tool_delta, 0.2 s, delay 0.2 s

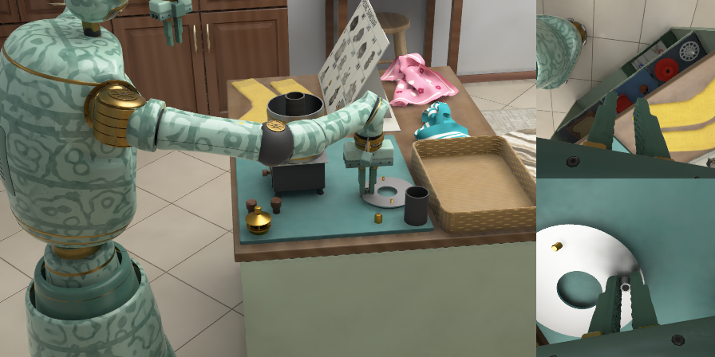R 195 989 1608, -1 100 2, -100 -1 -6, 11. L -294 767 2073, -1 100 0, 74 1 68, 19. Base. Camera 1024, -2 51 86, 100 4 0

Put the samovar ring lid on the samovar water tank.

R498506451500500500489 L500500500
